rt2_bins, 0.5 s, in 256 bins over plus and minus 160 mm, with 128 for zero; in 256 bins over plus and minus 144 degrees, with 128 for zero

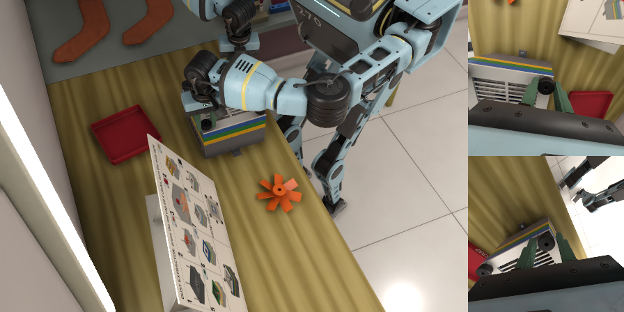R 326 -114 142, 0 0 -100, -82 57 0, 40. L 532 -14 143, 0 0 -100, 92 -39 0, 30. Base. Camera 1068 720 1240, -39 -44 -81, -76 65 0

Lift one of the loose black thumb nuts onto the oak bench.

0 128 128 128 128 128 74 163 128 128 128 128 128 74 151 128 128 128
